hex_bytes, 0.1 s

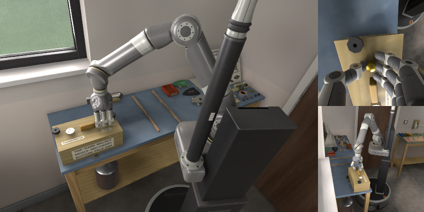R -206 730 738, 0 100 0, 37 0 -93, 17, tips 0 -21 176, 30 18 177, 0 19 178, -30 17 177. Base. Camera 866, 7 63 77, 99 -11 0

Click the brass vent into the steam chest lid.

800800800800800800FC68007EE808800800800800818805800800800800800800
